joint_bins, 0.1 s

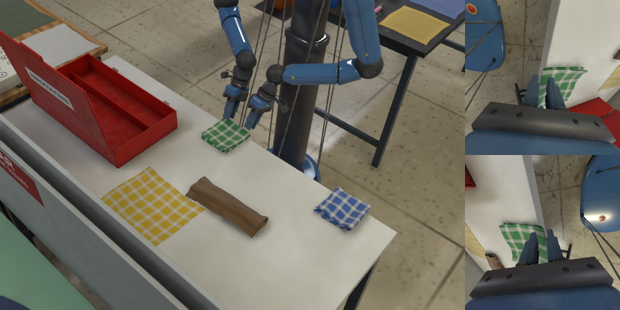R joints -57 -26 108 -22 -67 -28, 278 -52 30, 43 4 -90, -90 0 -43, 20. L joints -54 -29 112 -18 -63 -32, 274 53 41, 43 -12 -89, 90 0 44, 18. Torso joints 828. Base. Camera 1357 899 1305, -53 -45 -72, -67 74 3

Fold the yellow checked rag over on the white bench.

129 127 134 133 121 124 55 129 128 134 133 120 125 49 128 128 128 128
